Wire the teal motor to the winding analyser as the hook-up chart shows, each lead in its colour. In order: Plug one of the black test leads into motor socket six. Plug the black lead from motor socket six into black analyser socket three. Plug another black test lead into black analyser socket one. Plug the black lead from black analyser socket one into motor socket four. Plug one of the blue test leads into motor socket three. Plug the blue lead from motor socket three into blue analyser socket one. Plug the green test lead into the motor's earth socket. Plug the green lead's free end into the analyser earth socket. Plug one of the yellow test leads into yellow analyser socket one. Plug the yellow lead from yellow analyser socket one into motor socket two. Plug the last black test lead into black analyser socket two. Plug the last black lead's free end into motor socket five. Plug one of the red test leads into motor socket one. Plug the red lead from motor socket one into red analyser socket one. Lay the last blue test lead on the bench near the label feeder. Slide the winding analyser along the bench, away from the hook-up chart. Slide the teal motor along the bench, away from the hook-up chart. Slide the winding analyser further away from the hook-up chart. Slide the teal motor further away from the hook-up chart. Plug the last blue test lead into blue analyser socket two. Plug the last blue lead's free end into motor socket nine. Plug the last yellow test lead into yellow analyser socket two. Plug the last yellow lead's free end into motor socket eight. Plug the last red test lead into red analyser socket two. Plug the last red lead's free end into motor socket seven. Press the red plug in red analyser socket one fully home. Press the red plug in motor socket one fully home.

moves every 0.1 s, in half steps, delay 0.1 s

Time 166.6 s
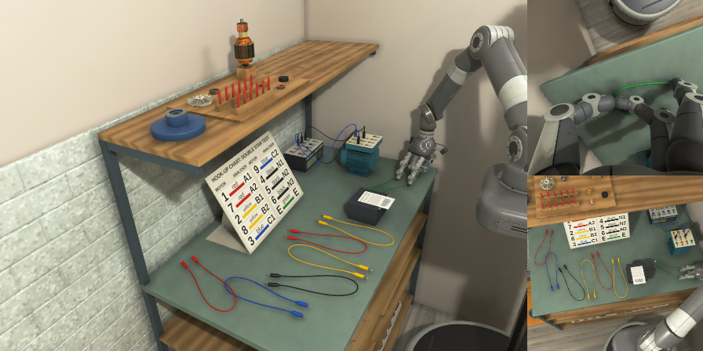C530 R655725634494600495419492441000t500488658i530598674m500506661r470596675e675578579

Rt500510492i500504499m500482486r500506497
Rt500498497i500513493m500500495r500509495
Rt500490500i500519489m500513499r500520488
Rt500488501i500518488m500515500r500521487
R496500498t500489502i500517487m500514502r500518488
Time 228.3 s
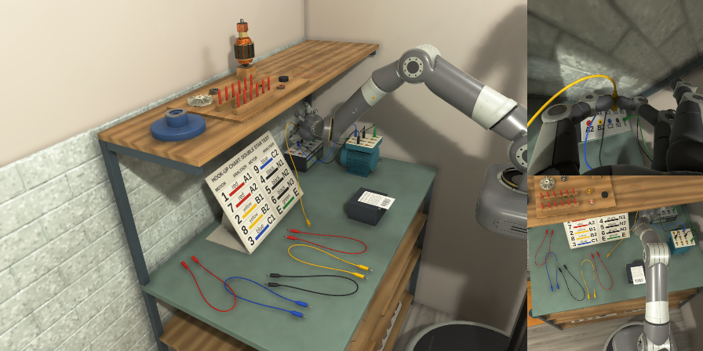C530 R526672661462525589575451545004t500486658i530598674m500513660r470608670e611588556

R491554570499528566500
R493578555496520552500t500517488i500498502m500473482r500500499
R496586539496512537500
R498574524498506521500
R497556514
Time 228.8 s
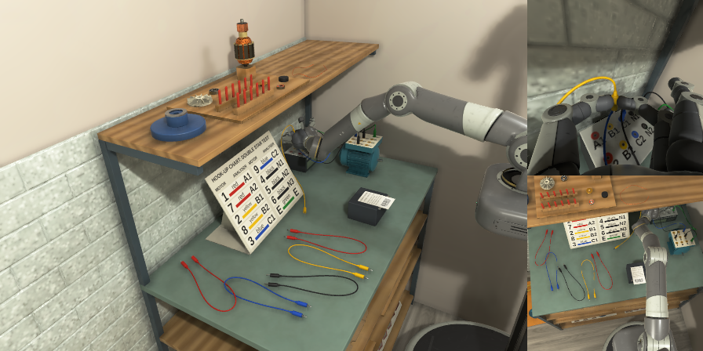C530 R524688674470515594594489531004t500486659i530597676m500512660r470603674e608614563

R497532506
hold
hold
hold
hold
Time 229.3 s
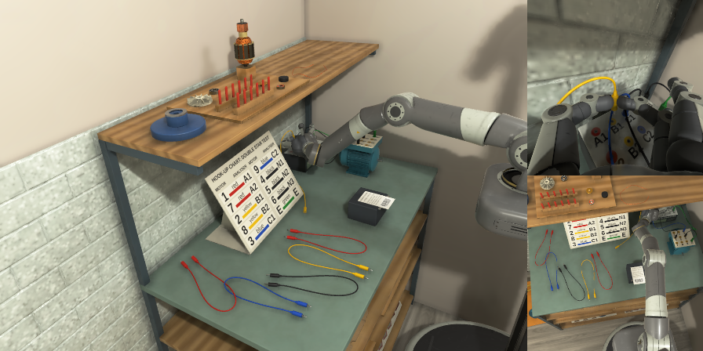C530 R524694675470514594594490531004t500486659i530596676m500512661r470602674e607623564

Rt500518488i500504498
Ri500515491
Ri500516491
Ri500515490
Ri500515489
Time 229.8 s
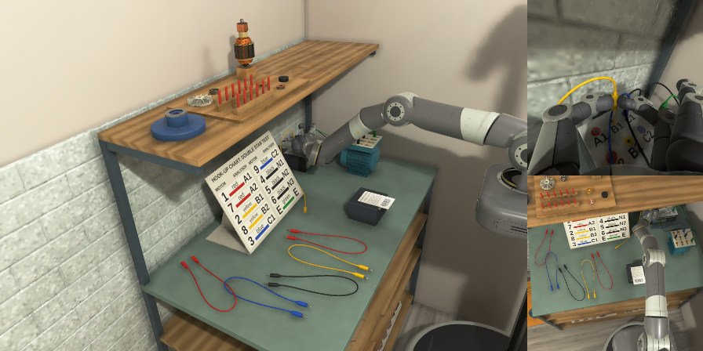C530 R524694675470514594594490531004t500486659i530611667m500513661r470602674e607623564

Ri500513489
Ri500511491
Rm500473481
hold
hold
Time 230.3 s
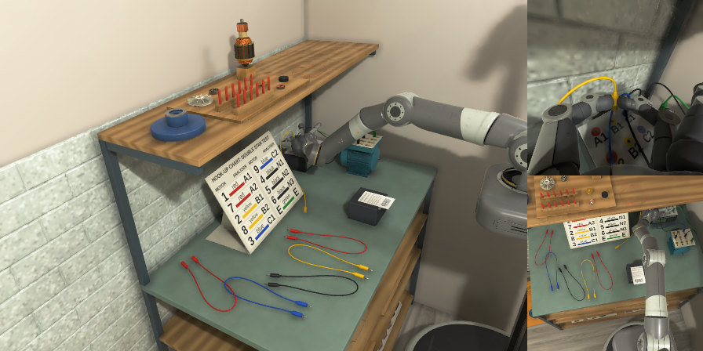C530 R524694675470514594594490531004t500486659i530626656m500513661r470602674e607623564

hold
R500514494
R502526490
R502522496
R501512504
R501508507
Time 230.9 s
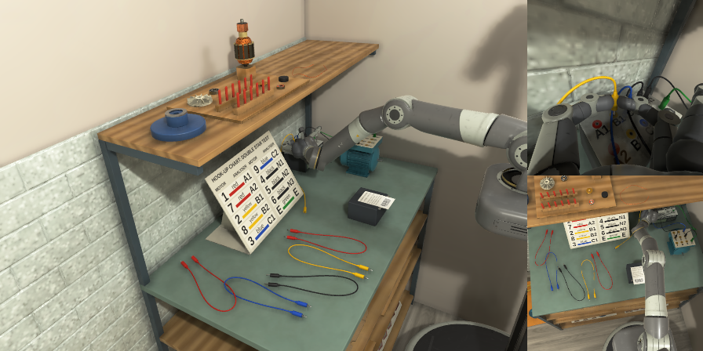C530 R524698675470514594594490531004t500486659i530626656m500513661r470602674e606626564

R498508507
R498506504
R500506500
R501506499
R503506494
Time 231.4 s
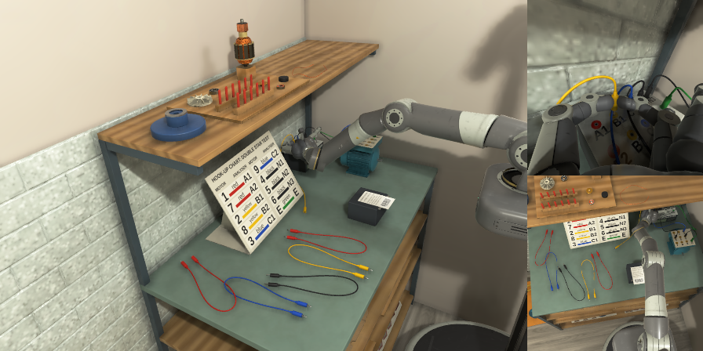C530 R524699675470514594594490531004t500486659i530626656m500513661r470602674e606628564

R506504492
R507504490
R507508493
R506510497
R504514499
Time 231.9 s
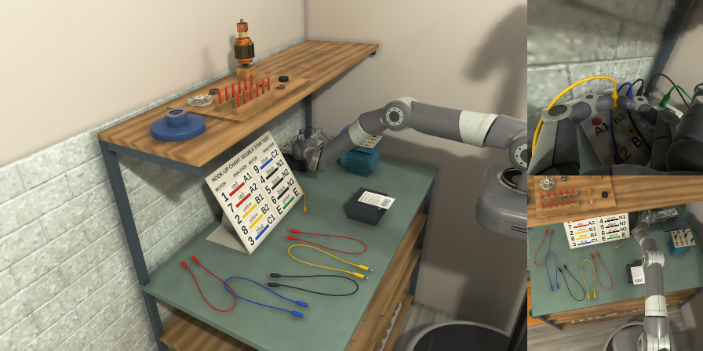C530 R524699674470513594594491531004t500485659i530626656m500512661r470602674e606627564

R504516499
R504518499
R504518499
R504518499
hold
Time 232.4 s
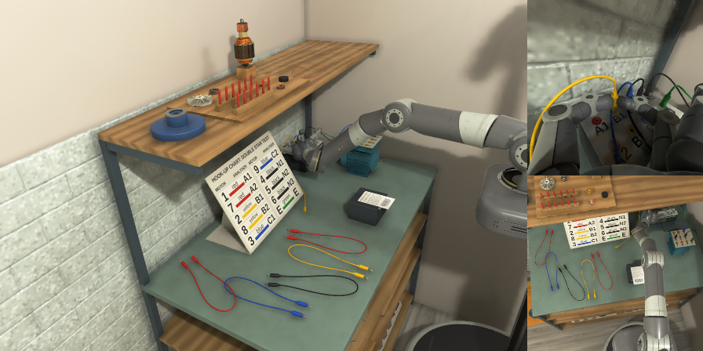C530 R524700674470513595594490531004t500485659i530626656m500512661r470603674e606628563

hold
R506500500
R506482500
R506472500
R504470499
R499482499
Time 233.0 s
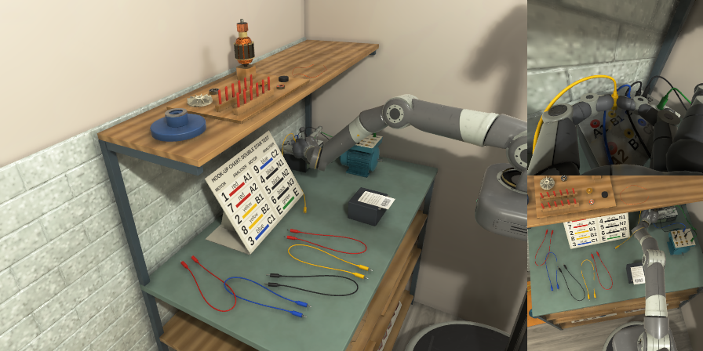C530 R525697674470514594594490531004t500486659i530626656m500512661r470602674e607624564

hold
hold
hold
R497512497
R495522494
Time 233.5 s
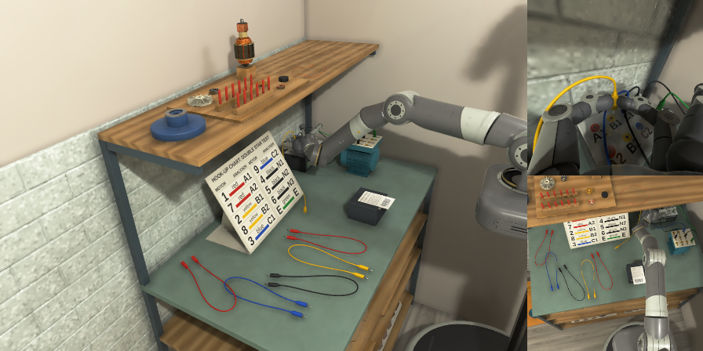C530 R525695674470514594594490531004t500486659i530626656m500512661r470602674e607623564

R496522498
R498510504
R501508507
R500506506
R503508500
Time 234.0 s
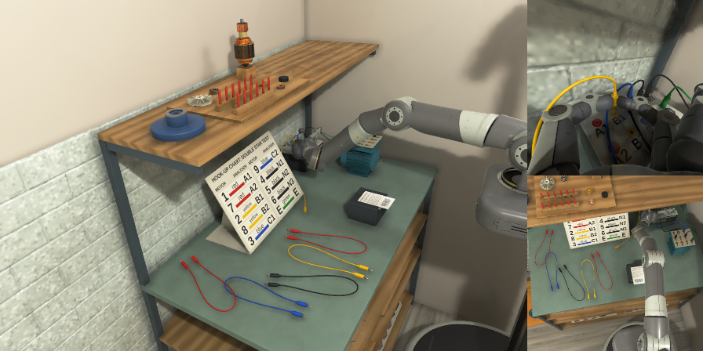C530 R524699675470514594594490531004t500486659i530626656m500512661r470602674e606627563

R504510496500498500500
R506510497500492500500
R506510497500488500500
R503510497499504501500
R500512497497520500500
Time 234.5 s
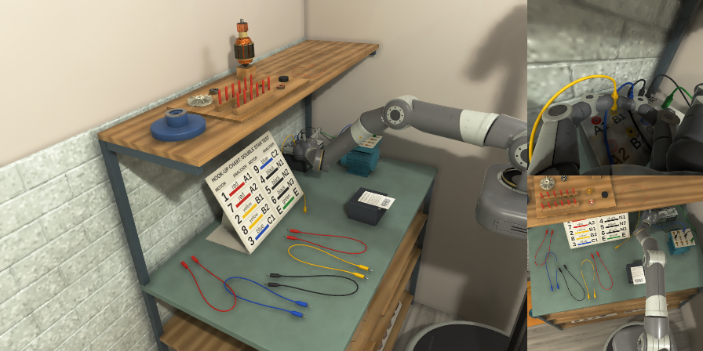C530 R524699674468513594594491534004t500485659i530626656m500512661r470602674e607627564

R502514496499508499500
R506514497497488500500
R506514500496490501500
R504516499497502500500r500506496
R503516497499506501500
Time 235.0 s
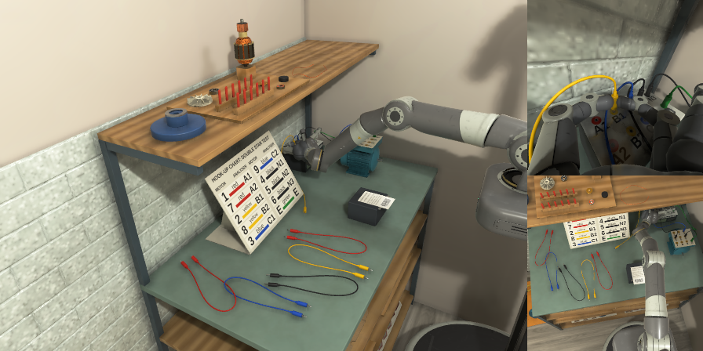C530 R524700674468513594594490533004t500486659i530626656m500512661r470603673e606627563

hold
hold
R504512499497492500500
R506510500497486500500
R506510500497490503500r500506496
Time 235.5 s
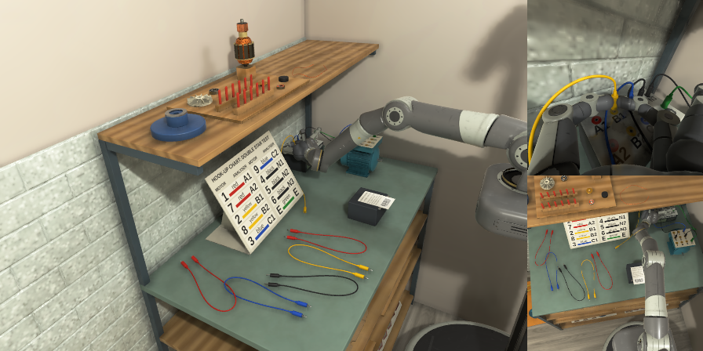C530 R524700674464513592592490537004t500486659i530626656m500512661r470604673e607625564

R504510499499498501500r500506496
R501510499499516501500r500506496
R501510499499530501500
R503512497499522501500r500506496
R503512497r500506496
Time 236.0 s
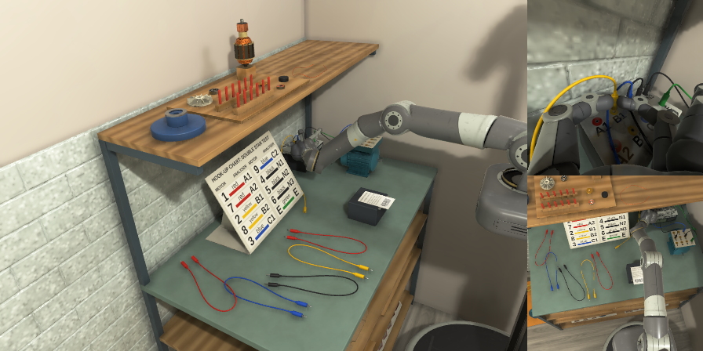C530 R524700674476513596596490526004t500485659i530626656m500512661r470607671e605631562

R504512499497490500500r500506496
R506514500497480500500
hold
R504512499499500501500
R504512499499504501500r500506495
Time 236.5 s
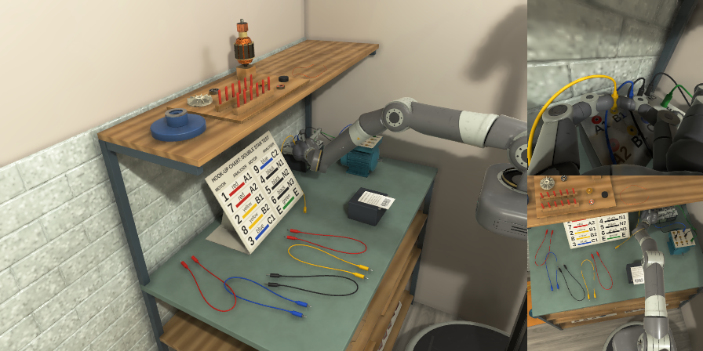C530 R524700674469513594594490532004t500486659i530626656m500512661r470613667e606628563

hold
hold
R501506499t500499498i500499501m500494495r500509492
R500502500t500494498m500506499r500510491
R499500499t500493498m500508498r500511490
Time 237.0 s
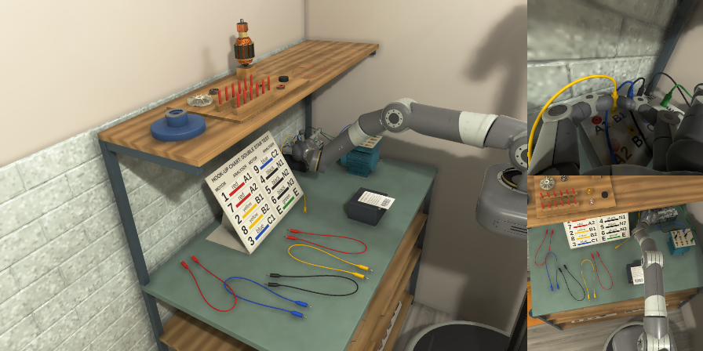C530 R524700674470514594594490532005t500484658i530625656m500512660r470617664e606628563

R499496499t500493499r500511490
R503482503t500497500m500504500r500510491
R505468506t500500501m500500501r500506495
R504474504
Rm500498501r500499500
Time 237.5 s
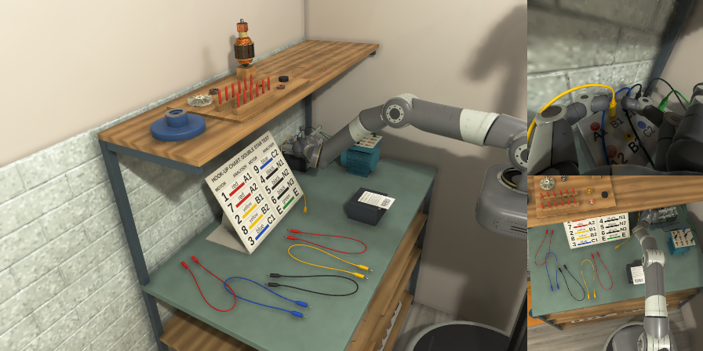C530 R525695675470514594594491532017t500479658i530625657m500519660r470626656e606623563

Rt500501500r500499501
hold
hold
Rt500504500m500496500
Rt500505500m500495500
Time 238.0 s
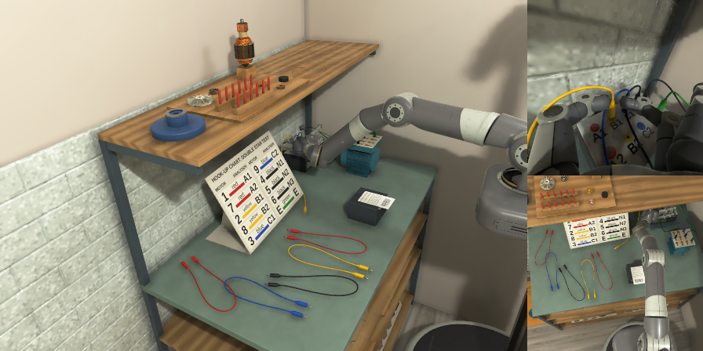C530 R525696675470514594594491532013t500480658i530625657m500517660r470625657e606623563

Rm500495500
Rt500504500m500495500
Rt500504500m500495500
Rt500504500m500495500
Rt500504500m500495500
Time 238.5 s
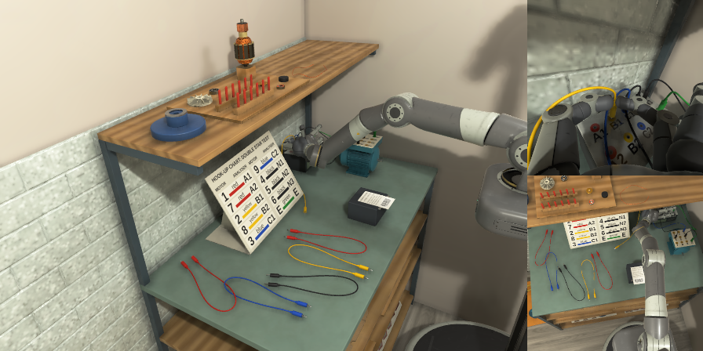C530 R525696675470514594594491532001t500486658i530625657m500510660r470625657e606623563

R501508499t500505499m500499499
R501518499t500503499
R501524499t500507495i500497503m500488493r500498502
R501528499t500512491i500493506m500478486r500495505
R503534497t500517488i500493506m500471480r500491507
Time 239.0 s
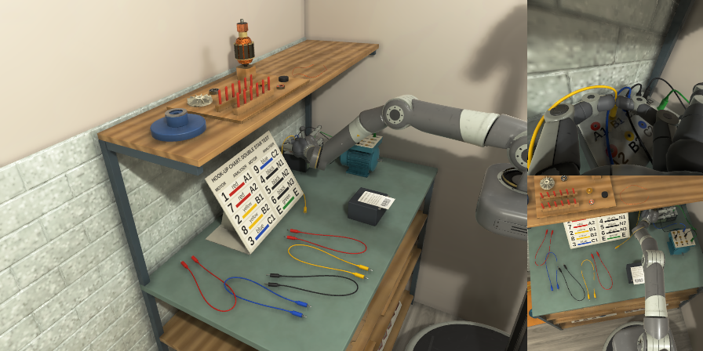C530 R524697675470513594594491532000t500487659i530623659m500509661r470623659e606626563

R504540496i500492506r500491507
R503534494i500492506r500492506
R503536492i500492506r500492505
R500536494i500492505r500492505
R497536494i500492505m500473480r500492505
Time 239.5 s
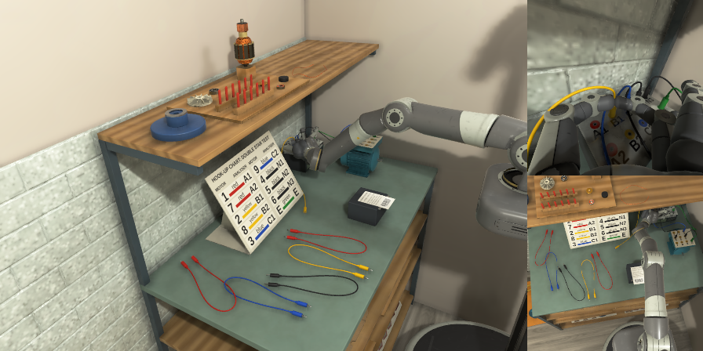C530 R525698675470512595595491531000t500488659i530611668m500508661r470609669e606628563

R500536497i500492505r500492505
R503536500i500492505r500492505
R504536499i500492504r500492504
R506534497
R504526496
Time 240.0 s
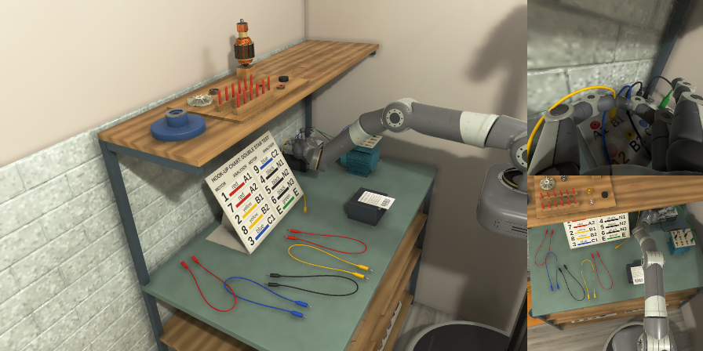C530 R525698675469512594594491532000t500488659i530599674m500508661r470599675e606628563

R502516496i500496501r500497501
R502514496
hold
hold
R500508497t500515489i500503499m500476483r500502499
R499502499t500507494i500512494m500488491r500514493
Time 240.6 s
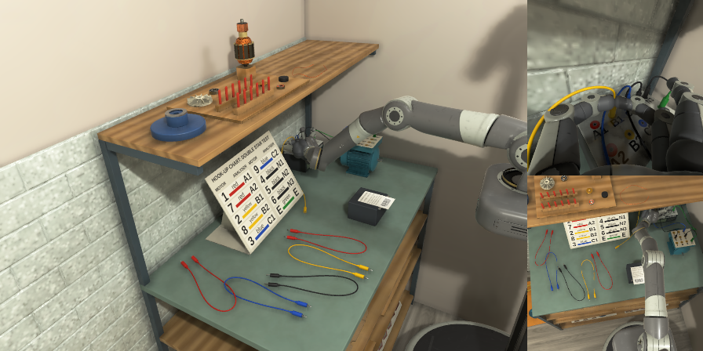C530 R525698675470513594594491532000t500488659i530594676m500508661r470595676e606626563

R499500499t500496498i500522488m500504497r500522487
R500500500t500492500i500521487m500510500r500520488
R500494500t500492500i500516489m500511500r500516489
R500488500t500493500i500511491r500511491
R501488501t500497500m500503501
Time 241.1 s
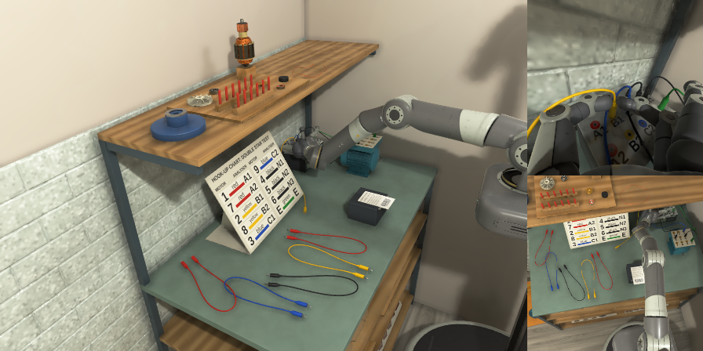C530 R524697675470514594594491532012t500481658i530619662m500517660r470620661e606624563

Rt500499500
R500500500t500501500m500499500
Ri500501499
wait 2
R500498500t500498500m500502500
R500496500t500497500m500503500
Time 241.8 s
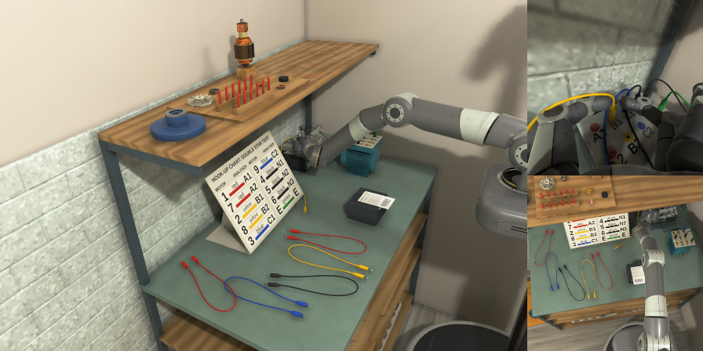C530 R525696675470514594594491532014t500480658i530624657m500518660r470625657e606623563

R500496500
hold
hold
hold
R502496490
